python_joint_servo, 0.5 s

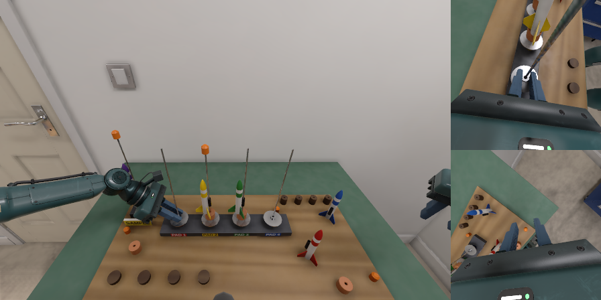R joints 131 99 -122 122 76 -94 -117, 349 -466 231, 20 -16 -97, -64 -76 0, 33. L joints 75 51 -102 88 129 -45 101, 473 148 77, 0 -71 -71, -100 0 0, 15. Torso joints 412. Base. Head 0 35. Camera 117 -1 577, 82 -1 -57, -1 -100 0
right.servo_j([2.291, 1.733, -2.132, 2.138, 1.325, -1.639, -2.035])
right.gripper.move(0.033)
left.servo_j([1.302, 0.889, -1.772, 1.542, 2.255, -0.792, 1.770])
left.gripper.move(0.015)
torso.move(0.412)
base.move(0.000, 0.000, 0.000)
head.move(-0.008, 0.611)

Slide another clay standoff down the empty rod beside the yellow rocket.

left.servo_j([1.300, 0.891, -1.770, 1.541, 2.255, -0.794, 1.766])
left.gripper.move(0.031)
